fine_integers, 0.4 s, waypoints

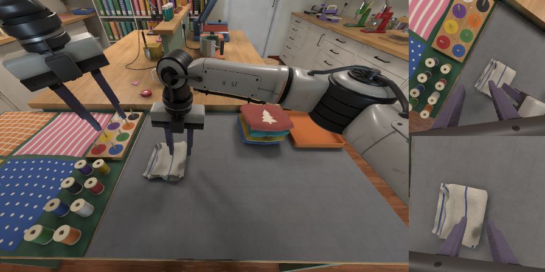R 457 76 876, 0 8 -100, 0 -100 -8, 43. L 442 234 1019, 8 -9 -99, 59 -80 12, 51. Base. Head 0 46. Camera 151 0 1257, 70 0 -72, 0 -100 0
45687,7607,87600,-30601,-44,-57,4315,44164,23387,101922,28721,9528,694,5069,0,0,0,-9,7982

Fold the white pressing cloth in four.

45797,7680,86085,-30596,-31,-27,4615,41523,24924,104368,27316,12059,920,5569,3,12,3,-9,8002
